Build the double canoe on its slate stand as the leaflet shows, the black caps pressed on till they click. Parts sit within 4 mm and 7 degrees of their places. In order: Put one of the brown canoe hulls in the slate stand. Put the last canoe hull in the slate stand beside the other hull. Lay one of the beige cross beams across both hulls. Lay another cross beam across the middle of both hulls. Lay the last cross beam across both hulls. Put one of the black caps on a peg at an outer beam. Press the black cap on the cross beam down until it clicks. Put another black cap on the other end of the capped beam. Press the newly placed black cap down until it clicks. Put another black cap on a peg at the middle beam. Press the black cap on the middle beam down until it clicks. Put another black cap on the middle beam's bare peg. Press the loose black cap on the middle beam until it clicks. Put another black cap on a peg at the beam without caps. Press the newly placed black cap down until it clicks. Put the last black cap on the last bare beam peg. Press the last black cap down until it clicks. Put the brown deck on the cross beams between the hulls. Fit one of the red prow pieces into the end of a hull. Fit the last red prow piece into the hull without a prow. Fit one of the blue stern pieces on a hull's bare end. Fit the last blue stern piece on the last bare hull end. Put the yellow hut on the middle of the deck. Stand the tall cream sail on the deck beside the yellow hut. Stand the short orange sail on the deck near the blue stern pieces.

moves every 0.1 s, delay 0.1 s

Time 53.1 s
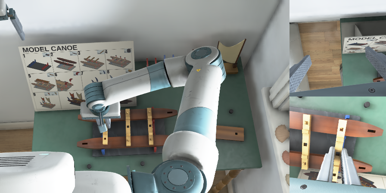C565 R462813364500600500400500497015e542719371 L379752419500600500599500514128e337698346

R500511499
R500511499
R500511499
R501511499
R501511499
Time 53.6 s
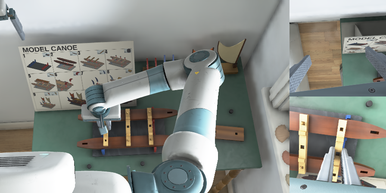C565 R462818363500600500400500497015e541721370 L379752419500600500599500514128e337698346

hold
R500504499
R500501499500500500500
hold
hold
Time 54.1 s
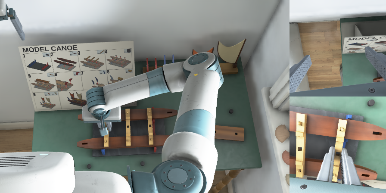C565 R462821363500600500400500496015e541723369 L379752419500600500599500514128e337698346

R500499499500500501515
hold
R501499499
hold
hold
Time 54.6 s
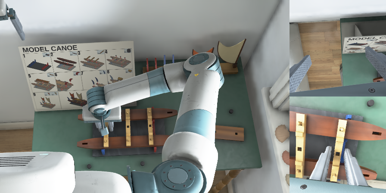C565 R462821363499600500400499496030e542723369 L379752419500600500599500514128e337698346

hold
R500491499
R499483497e498490506
R495478489
R490479479
R483484466500499499500
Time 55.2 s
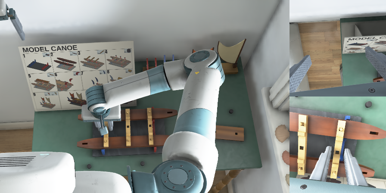C565 R461816361499600500400499496030e541720371 L379753419500600500599500514128e337698346

R478492456
R477501452
R478510455500499500500
R481523460
R483534464
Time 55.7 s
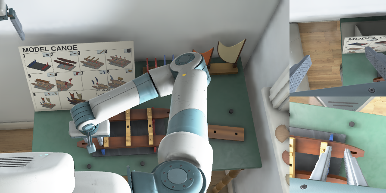C565 R452815344500600500400500495030e529728369 L379752419500600500599500514128e337698346

R486540468
R487540473
R491532480
R494523486
R497512492
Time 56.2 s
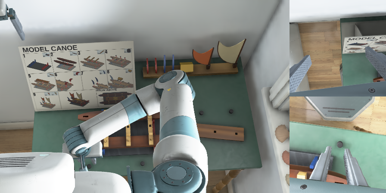C565 R446831332500600500400500495030e521740362 L379752419500600500599500514128e337698346

hold
hold
hold
R501505500500499500500
R501511501
